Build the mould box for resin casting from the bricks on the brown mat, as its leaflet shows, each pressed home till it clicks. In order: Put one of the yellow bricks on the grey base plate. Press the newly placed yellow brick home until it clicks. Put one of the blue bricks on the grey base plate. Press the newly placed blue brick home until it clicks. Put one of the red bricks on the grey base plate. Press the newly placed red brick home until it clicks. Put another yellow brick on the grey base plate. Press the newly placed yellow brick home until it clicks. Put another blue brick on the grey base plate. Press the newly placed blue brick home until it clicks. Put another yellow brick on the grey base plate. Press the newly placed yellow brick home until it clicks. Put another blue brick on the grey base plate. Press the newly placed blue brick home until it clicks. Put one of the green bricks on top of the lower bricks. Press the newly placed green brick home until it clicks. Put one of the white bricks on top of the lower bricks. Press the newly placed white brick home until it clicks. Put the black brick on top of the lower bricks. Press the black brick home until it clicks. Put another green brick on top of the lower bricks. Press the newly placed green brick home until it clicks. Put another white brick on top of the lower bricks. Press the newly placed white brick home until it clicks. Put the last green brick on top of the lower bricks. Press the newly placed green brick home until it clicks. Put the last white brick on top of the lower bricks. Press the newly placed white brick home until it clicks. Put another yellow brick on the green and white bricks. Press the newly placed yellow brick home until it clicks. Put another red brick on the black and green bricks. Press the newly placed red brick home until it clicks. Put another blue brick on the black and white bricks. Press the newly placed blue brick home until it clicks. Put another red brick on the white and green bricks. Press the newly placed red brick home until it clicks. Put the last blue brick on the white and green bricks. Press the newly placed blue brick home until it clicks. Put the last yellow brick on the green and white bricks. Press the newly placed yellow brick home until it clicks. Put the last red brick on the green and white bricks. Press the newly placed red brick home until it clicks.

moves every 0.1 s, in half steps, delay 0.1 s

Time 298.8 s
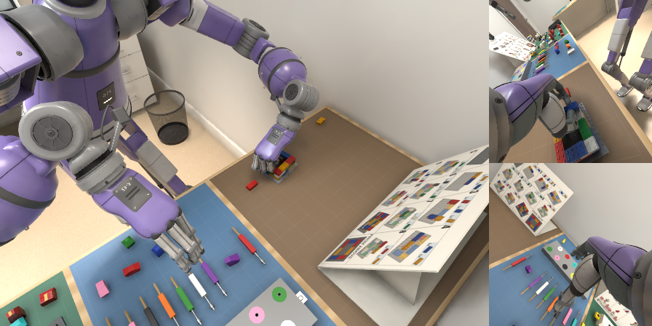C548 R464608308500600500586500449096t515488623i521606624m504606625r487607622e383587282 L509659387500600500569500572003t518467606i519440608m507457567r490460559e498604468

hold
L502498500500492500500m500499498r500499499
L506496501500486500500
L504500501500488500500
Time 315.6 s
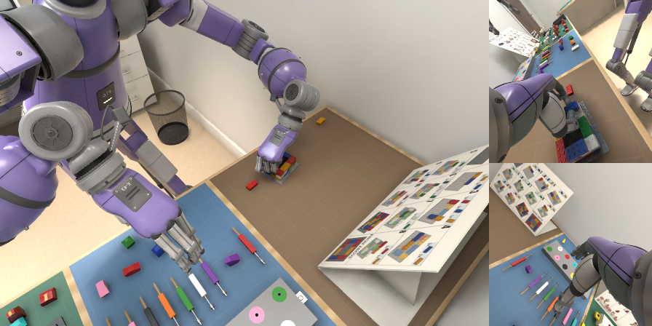C548 R464608308500600500586500449096t515488623i521606624m504606625r487607622e383587282 L511659386501600499565500576004t518467606i519441608m507455563r489457556e498605468

L498492500
L500492500
hold
hold
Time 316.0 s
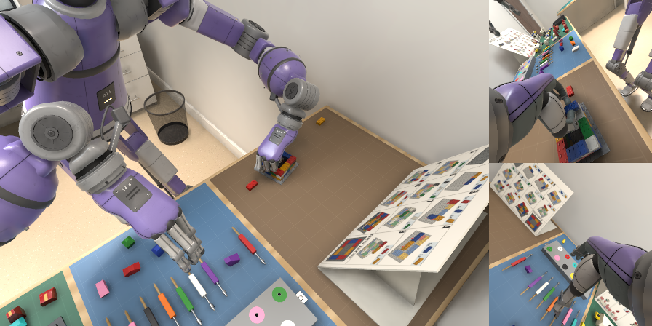C548 R464608308500600500586500449096t515488623i521606624m504606625r487607622e383587282 L511658386501600500565500576004t518467606i519441608m507455563r489457556e498605468

hold
L500502500
L500506500
L500506500
L500506500
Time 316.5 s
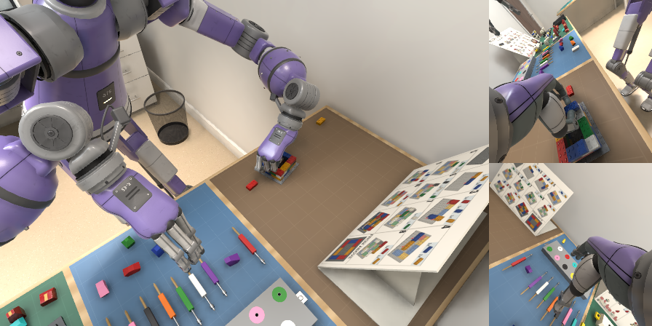C548 R464608308500600500586500449096t515488623i521606624m504606625r487607622e383587282 L511659386501600500565500576004t518467606i519441608m507455563r489457556e498605468

L500506500
L500506500
L500506500
hold
hold
